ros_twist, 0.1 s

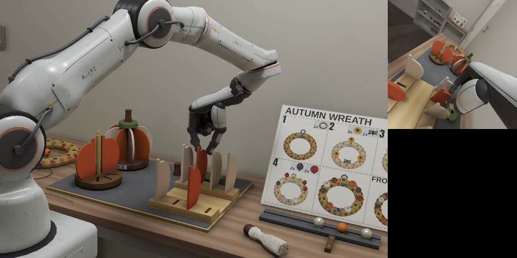R 701 -79 943, 0 5 -100, 5 100 5, 4, tips 21 49 176, 22 85 178, 9 62 106, -14 57 94, -30 56 85. Base. Camera -471 -625 1365, 86 43 -27, 46 -89 5

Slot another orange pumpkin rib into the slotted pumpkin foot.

twist: {linear: {x: -0.003, y: 0.006, z: -0.037}, angular: {x: 0.01, y: 0.03, z: 0.00}}
gripper: {position: 0.000}
thumb: {thumb_x: 0.000, thumb_y: 0.015, thumb_z: -0.004}
index: {index_x: 0.000, index_y: -0.010, index_z: 0.000}
middle: {middle_x: 0.000, middle_y: 0.000, middle_z: 0.000}
ring: {ring_x: 0.000, ring_y: 0.000, ring_z: 0.000}
little: {little_x: 0.000, little_y: 0.000, little_z: 0.000}
cmd_vel: {linear: {x: 0.000, y: 0.000}, angular: {z: 0.00}}
